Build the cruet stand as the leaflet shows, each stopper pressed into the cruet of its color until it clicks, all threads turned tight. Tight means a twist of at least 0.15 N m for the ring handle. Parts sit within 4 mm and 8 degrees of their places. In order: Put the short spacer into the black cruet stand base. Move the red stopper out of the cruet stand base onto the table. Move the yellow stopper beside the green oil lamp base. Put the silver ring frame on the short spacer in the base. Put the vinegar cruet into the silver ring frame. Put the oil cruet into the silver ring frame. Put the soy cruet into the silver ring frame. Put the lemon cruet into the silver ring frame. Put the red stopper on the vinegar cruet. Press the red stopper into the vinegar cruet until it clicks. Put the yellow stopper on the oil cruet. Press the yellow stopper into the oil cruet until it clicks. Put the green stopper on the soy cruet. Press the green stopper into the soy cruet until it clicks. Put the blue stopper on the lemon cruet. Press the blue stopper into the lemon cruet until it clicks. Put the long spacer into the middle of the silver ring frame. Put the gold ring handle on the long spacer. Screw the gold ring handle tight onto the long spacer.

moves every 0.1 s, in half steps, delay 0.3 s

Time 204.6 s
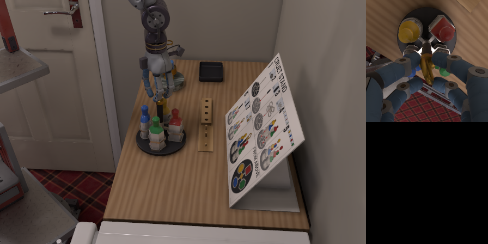C539 R480661482500600499556500417013t519486647i518514647m482514646r482486646e426521475

R501500502500626500500
R500500500499624498500t500503499
R501500502500624500500
R501492502500596500500
R500480500500544500500
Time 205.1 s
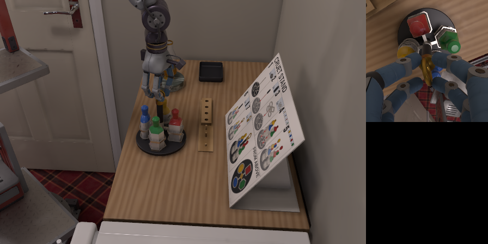C539 R481661483500600500444500417012t519486647i518514647m482514646r482486646e426521475

R500470500500504500500t500502499m500500501
R499470498500488500500
R500478500500488500500t500499500m500501500
Rt500498501
hold
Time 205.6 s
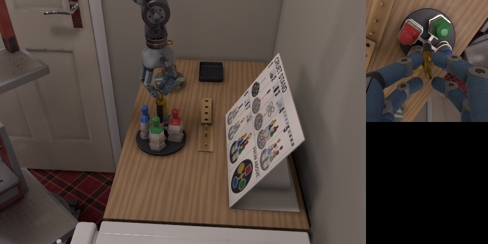C539 R481657483500600500411500454010t519489646i518514647m482513647r482486646e424519475

Rt500498501
Rt500499500
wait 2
R499502498500494500500
R497502499500456500500
R497502499500414500500
R499500498500388500500
